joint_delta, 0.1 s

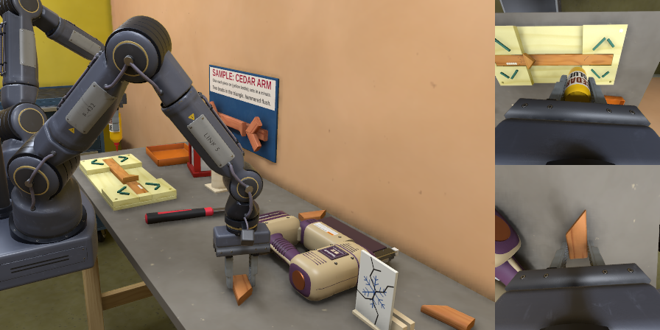R joints 35 32 -1 103 -26 36 -87, 383 -444 880, 0 0 -100, -95 32 0, 37. L joints 21 9 -3 105 -21 59 -20, 369 401 1042, 0 0 -100, 10 100 0, 40. Torso joints 569. Base. Camera -51 -1170 1411, 50 81 -31, 85 -52 1

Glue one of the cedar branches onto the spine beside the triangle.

R498484504501504515497494 L500499500500500500500496 B500500500
